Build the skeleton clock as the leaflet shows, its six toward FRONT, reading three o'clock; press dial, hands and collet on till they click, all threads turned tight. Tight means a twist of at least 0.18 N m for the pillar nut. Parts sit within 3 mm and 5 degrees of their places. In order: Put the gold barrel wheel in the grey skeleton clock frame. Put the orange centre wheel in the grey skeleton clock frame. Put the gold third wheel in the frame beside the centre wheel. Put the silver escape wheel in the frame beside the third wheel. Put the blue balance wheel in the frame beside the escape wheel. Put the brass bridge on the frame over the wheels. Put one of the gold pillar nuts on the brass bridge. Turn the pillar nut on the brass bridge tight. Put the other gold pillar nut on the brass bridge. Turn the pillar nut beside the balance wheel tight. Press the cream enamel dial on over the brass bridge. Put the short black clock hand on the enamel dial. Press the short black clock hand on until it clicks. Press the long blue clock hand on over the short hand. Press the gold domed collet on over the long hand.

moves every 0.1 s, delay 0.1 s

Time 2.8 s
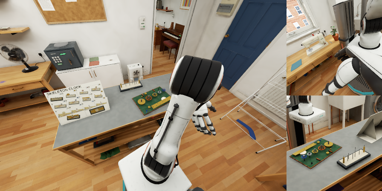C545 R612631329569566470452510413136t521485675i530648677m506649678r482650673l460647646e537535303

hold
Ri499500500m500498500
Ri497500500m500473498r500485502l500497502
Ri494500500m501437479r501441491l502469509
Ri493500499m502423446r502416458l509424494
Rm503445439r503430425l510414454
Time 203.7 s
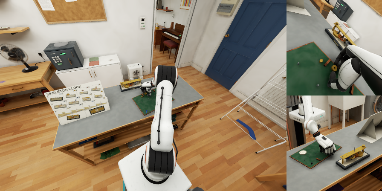C546 R513692448499600500428499569019t524538654i524596657m509562605r486557594l470555584e531565348

R500499498
hold
Rt500505500i500499500
R500498499
hold
Rt500502500
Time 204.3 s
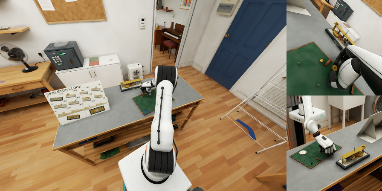C546 R513692448500600500428499569014t524543654i524596657m509562605r486557594l470555584e531564348

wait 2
Rt500501500
Rt500501500
Rt500502500
hold
Rt500502500
R500498499
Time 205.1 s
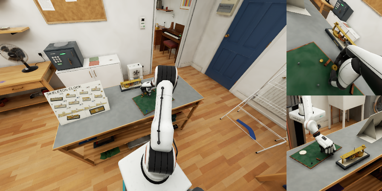C546 R513692448500600500428499569012t524545655i524596657m509562605r486557594l470555584e531564348

hold
Rt500501500
R500499499
Rt500501500
Rt500502500
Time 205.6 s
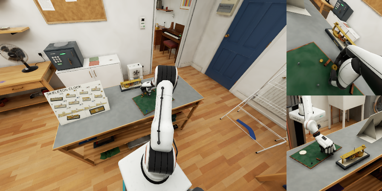C546 R513692448500600500428499569011t524546655i524595657m509562605r486557594l470555584e531564348

hold
hold
Rt500501500
hold
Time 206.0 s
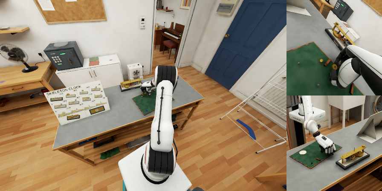C546 R513692448500600500428499569009t525548655i524595657m509562605r486557594l470555584e531564348

Rt500501500
Rt500501500
hold
Rt500501500
hold
Rt500497500
Rt500499499i501497499r499500499
Rt500501498i501495498m500500496r499500496l501501497
Rt500504498i501494498m500500495l501501496
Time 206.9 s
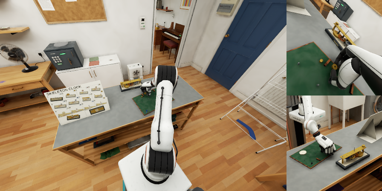C546 R513692448500600500428499569008t525548654i525593656m509562604r486557593l470556584e531564348

Rt500501501i500497501m500500502r500500501l500500501
Rt500497501i500501501m500500504
Rt500500499i500499499m500500501r500500501l500500501
R500499499t500503498i500496498m500500495r500500496l501501496
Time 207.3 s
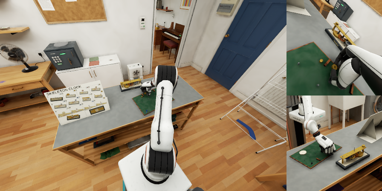C546 R513692448500600500428499569008t525547654i525592656m509561605r486557593l469556584e531564348

Rt501505498i501494498
Rm500500495r500500496l501501496
Rm500500496r500501496l501501497
R500496499t500504499m500500496r500501496l501501497
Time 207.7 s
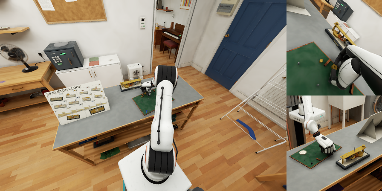C546 R513692448500600500428499569006t525548654i525590656m509562598r486558588l470557579e531564348

R499488500m500500496r500501496l500501497
R498479505500501499500m500500496r500501496l500501497
R494474514500504499500t500505498m500500496r500501496l500501497
R490475524500508500500m500501496r500501496l500501497
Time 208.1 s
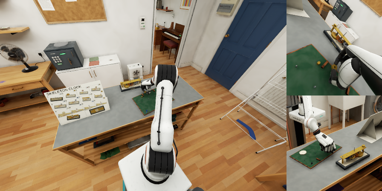C546 R512685451500600500430500571006t525549654i525590656m509562592r486559583l469559575e530562346

R486474535500512500500
R484475540500514500500i500495498m500502498r499502498
R483475543501516500500
R483475543501517499500
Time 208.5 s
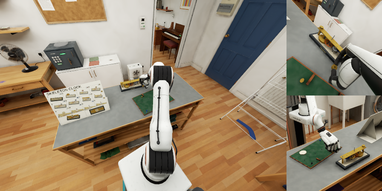C546 R505675467500600499445501584006t524549654i525590656m509564589r486560580l469559573e526566350

R483475543502517499500
R484479540502515499500
R485484537502511500500
R488492530502508500500
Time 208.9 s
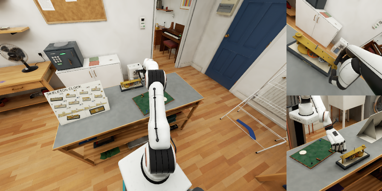C546 R499666485500600498465502594006t524549654i525590656m509564589r485560580l469559573e520577357

R492503519502505499500
R496508510
R499506503
R500501501
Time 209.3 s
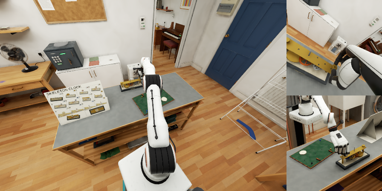C546 R497668491501600499469501595006t524549654i525590656m509564589r485560580l469559573e518585360

hold
hold
hold
hold
R499500499
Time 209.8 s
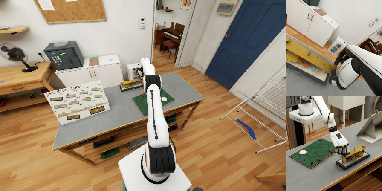C546 R497668491501600500469500595006t524549654i525590656m509564589r485560580l469559573e518585360

R499503499
R499504499
R500504499
R500504499
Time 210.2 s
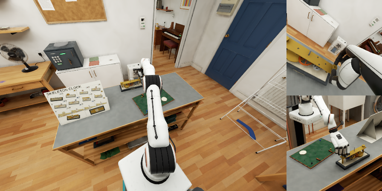C546 R496670492501600500469501595006t524549654i525590656m509564589r485560580l469559573e518586360

R500504499
R500499499
hold
hold
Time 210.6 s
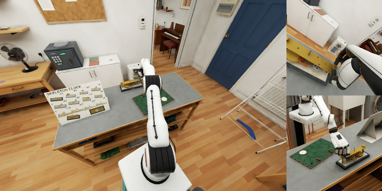C546 R496671492501600500469500595006t524549654i525590656m509564589r485560580l469559573e518586361

hold
hold
hold
R500494498
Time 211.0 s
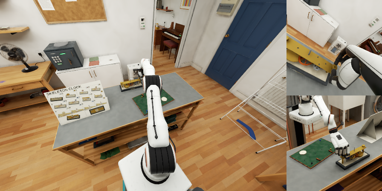C546 R496671492501600500469500595006t524549654i525590656m509564589r485560580l469559573e518586361

R500490498
hold
hold
hold
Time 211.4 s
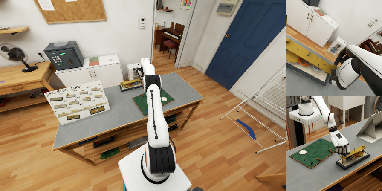C546 R496669492501600500469500595006t524549654i525590656m509564589r485560580l469559573e518585360

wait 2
R500500499
R500501499
R500503499
R500504499
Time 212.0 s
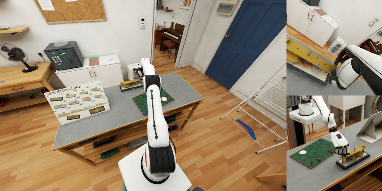C546 R496669492501600500469500595006t524549654i525590656m509564589r485560580l469559573e518586360

R500505499
R500504499
R500504498
R500504498
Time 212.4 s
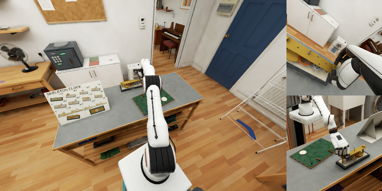C546 R496672492501600500469501595006t524549654i525590656m509564589r485560580l469559573e518586361

R500503498
R500498498
hold
hold
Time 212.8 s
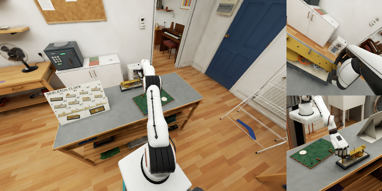C546 R496673492501600500469500595006t524549654i525590656m509564589r485560580l469559573e518587361

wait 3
Rt501503499i501496499
Rt500501500i500498500
Rt500499500i500501500
Rt500499500
Rt500498499i500501499
Rt500499500
hold
hold
R491499491
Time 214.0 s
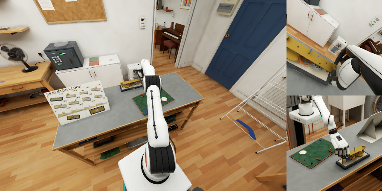C546 R496673492501600500469500595009t524547654i524592656m509564589r485560580l469559573e518586361

R485500485500500501500
R492499491
R507499503t500497500i500499500m500499503r501499502l500499502
R515499508i500499501m500499508l500497504
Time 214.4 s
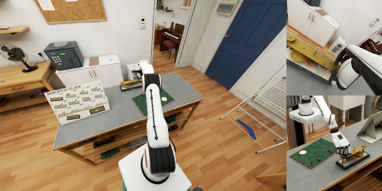C546 R494673489500600500469500595010t524547654i525593656m509563590r486560580l469559573e517583360

R520500506t500497501i500498501m500499508r501496505l500499503
R521499501t500498500i500497500m500499506r500497504l500500502
R518500499t500499500r499499503l501500502
R508499506i500495499r499500502l501499503
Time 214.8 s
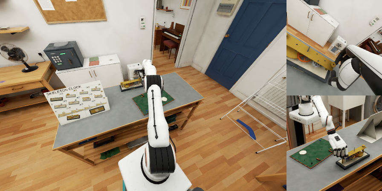C546 R501673491500600500469500595012t524544654i524592657m509562598r486557585l469558577e520585361

R498499516i500497499r500501502l501500502
R493499519i500500499m500500503r500501504l500500502
R490500509t500499500i500501500r500501505l500500502
R488499496m500500503l500500502
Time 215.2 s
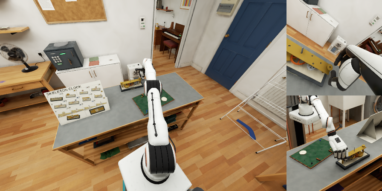C546 R499673497500600499469501595011t524543654i525590656m509561601r486558590l469557580e519599365

R485497490t501499501i500501501m500500503r500500503l501500502
R481498491501500500500m500500503r500499502l501500502
R478498495t504502500
R479498498t505506499l500499501
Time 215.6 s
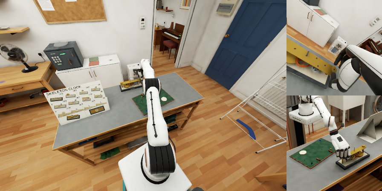C546 R493673495500600500469500595018t523537656i525591657m509561604r486557593l469557582e516593363

R490499491t504508498l500499501
R503499479
R510497478t499500500m500501501l501499501
R512497492r500500501l501499501
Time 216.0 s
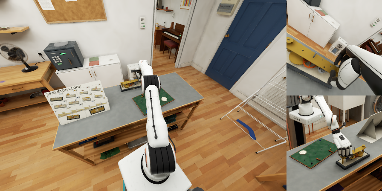C546 R492673489500600501469499595011t526544654i525591657m509561604r486557593l469556583e516582359

R513500505t498498500
R516501507m500500501l500500501
R520499504
R521500500
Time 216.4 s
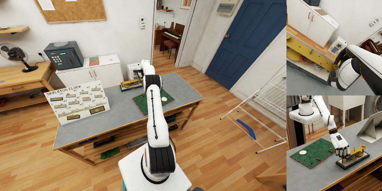C546 R498673491500600500469500595014t524542655i524594658m509562605r486557594l470555585e519585360

R516500502i500496498
R504499510i500496498
R495499518i500499499
R491500516
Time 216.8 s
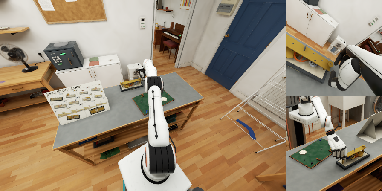C546 R501673496500600500469500595013t524542654i525591656m509562605r486557594l469555585e520594364

R490499503i500500501
R487498492
R483497490
R480498493t503502500
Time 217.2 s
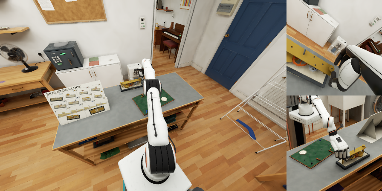C546 R496673495500600500469500595016t521539655i525591657m509562605r486557594l469555585e518593363

R479498497
R482499496t505507498
R494499486t503508498
R506498476t501504499
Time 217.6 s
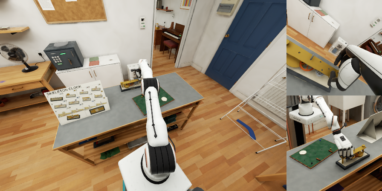C546 R490674492500600500469500595012t526543654i525591657m509562605r486557594l469555585e516589361

R512497483t499500500
R513498499t498498500
R514501507
R518500506
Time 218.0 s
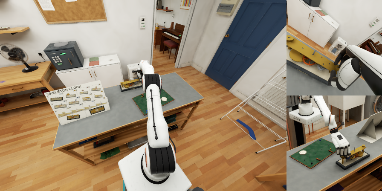C546 R495673490500600500469500595012t524543654i525592657m509562605r486557594l469555585e518584360

R521499502
R520500499i500497499
R511500505i500496498
R500499514
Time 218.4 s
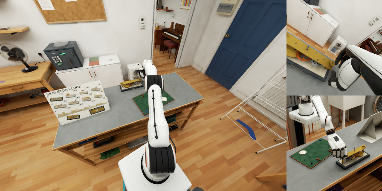C546 R502673492500600500469500595013t524542654i524591657m509562605r486557594l469555585e521587361

R493499519i500499500
R490500511i500501500
R489499498
R486497491
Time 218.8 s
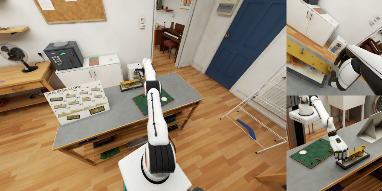C546 R499673497500600500469501595013t522542654i525591656m509562606r486557594l469555585e519597364

R482498490
R479498494t504502500i500499500
R478498498
R486498493t505507499
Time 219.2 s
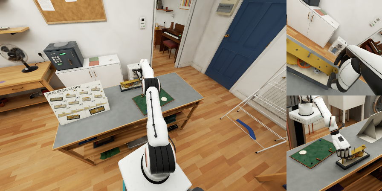C546 R491673495500600500469500595017t524538656i525591656m509562606r486557594l469555585e516593363

R500499481t502507498
R509498477t500502499
R512498489t498499500
R514499503
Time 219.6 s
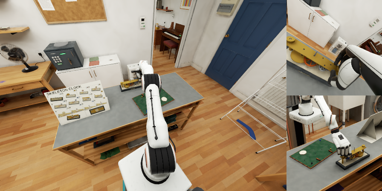C545 R493673489500600501469499595011t526544654i525591656m509562606r486557594l469555585e517582359

R516500508
R520499505
R521500500
R518500498
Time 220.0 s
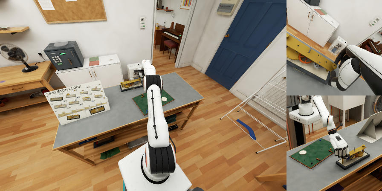C546 R500673491500600500469500595014t525543655i524594657m509562606r486557594l469555585e520585360

R510499497i500496499
hold
Ri500499500
Ri500501500
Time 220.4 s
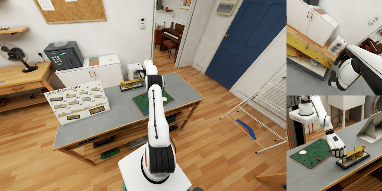C546 R502673491500600500469500595012t524542655i525590656m509562605r486557594l469555585e521585360

R500499499
hold
R498499505
R495499514
R493499519
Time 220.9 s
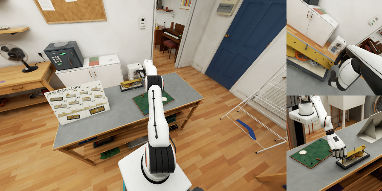C546 R501673494500600500469500595013t524543655i525591656m509562606r486557594l469555585e520590362

R492499514
R490499500
R487498491
R482498490
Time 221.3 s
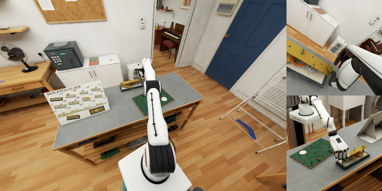C546 R498673496500600500469500595014t521541655i525591656m509562606r486557594l469555585e519595364

R479499493
R478498497t505504499
R484498495t505507498
R497498485t503507498
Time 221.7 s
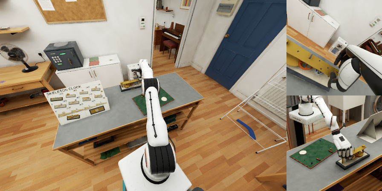C546 R490673494500600500469500595014t525541655i525592656m509562606r486557594l469555585e516592363

R507498476t500502500
R511497485
R513499500t498499500
R515501507t499499500
